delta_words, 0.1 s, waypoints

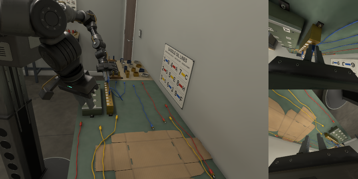R -131 307 491, 17 91 37, -91 0 41, 26. L -152 512 1161, 31 71 -63, 90 0 44, 11. Base. Camera 1496, 4 44 90, 100 -9 0

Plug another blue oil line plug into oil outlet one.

R away 1 tipaway 0 L away 2 tipaway 0 open 10 B500500500
